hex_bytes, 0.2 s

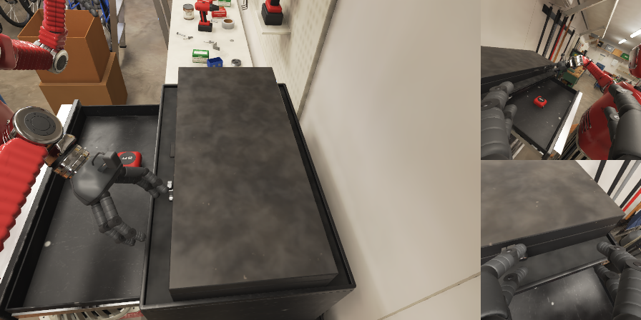R -149 517 283, 72 66 -21, -20 -10 -97, 97, tips 18 -55 147, 18 58 146, -18 58 146, -18 -58 146. L -454 355 841, 44 10 -89, -81 -39 -44, 126, tips 18 74 147, 18 -74 147, -18 -74 147, -18 74 147. Camera 684, 6 77 64, 100 -7 0

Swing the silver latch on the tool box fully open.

7DD76E7D9800800800355800800800800800800800800800800800800800800800800800800000800800800800800800800800800800800800
